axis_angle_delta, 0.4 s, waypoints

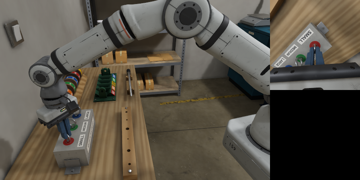R 712 -184 115, 0 0 -100, 76 65 0, 4. Base. Camera 588 312 535, -20 -84 -50, -97 25 -4

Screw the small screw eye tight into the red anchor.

position: 0.0 0.0 -0.1; rotation: 0.00 0.00 -1.00 50.5; gripper: 0.0
base: 0.0 0.0 0.0
